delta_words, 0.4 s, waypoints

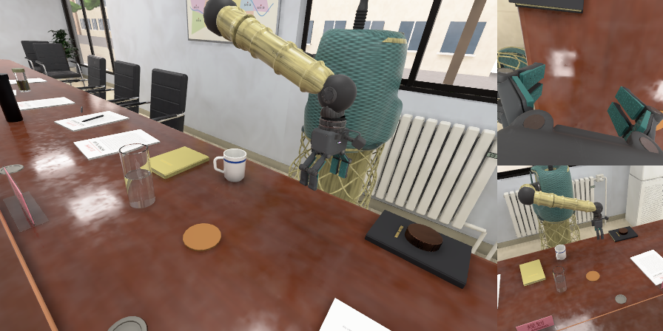R 222 339 595, 4 100 -5, -82 0 -58, 112. Camera 459, 2 45 89, 100 -5 0

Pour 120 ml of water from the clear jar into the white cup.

R left 94 up 12 away 41 tipnear 5 cw 1 tipright 3
